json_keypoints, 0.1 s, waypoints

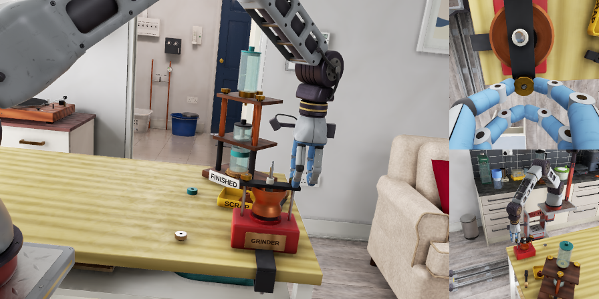R 644 -523 163, 0 -1 -100, 100 -3 0, 17, tips 18 -16 146, 18 17 146, -18 5 142, -18 -5 142. Base. Camera -230 -342 454, 96 0 -26, 3 -100 10
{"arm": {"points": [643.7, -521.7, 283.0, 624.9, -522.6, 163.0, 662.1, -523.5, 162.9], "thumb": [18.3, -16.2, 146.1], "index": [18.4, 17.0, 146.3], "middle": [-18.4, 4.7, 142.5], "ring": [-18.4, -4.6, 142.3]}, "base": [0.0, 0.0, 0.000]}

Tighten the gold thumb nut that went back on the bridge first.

{"arm": {"points": [641.3, -523.0, 283.5, 629.8, -521.5, 163.5, 652.9, -525.0, 163.5], "thumb": [18.6, 15.8, 127.6], "index": [18.4, -27.7, 116.6], "middle": [-18.4, -28.1, 118.3], "ring": [-18.4, 28.1, 118.7]}, "base": [0.1, 0.1, 0.001]}
